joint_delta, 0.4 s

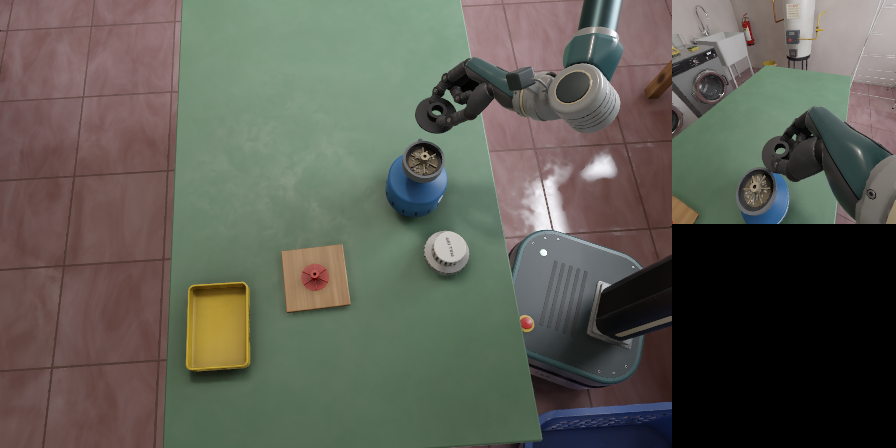R joints 107 17 -101 116 -126 100 -11, 539 51 181, 55 34 -76, 53 -85 0, 13, tips 15 27 124, 15 66 125, 6 44 69, -10 41 61, -22 40 55. Torso joints 634. Base. Camera 530 547 915, 12 -33 -94, -94 -35 0

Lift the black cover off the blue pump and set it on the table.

R450558437537425484542487t500503499i500497499m500500500r500500501l500500500 B500500500
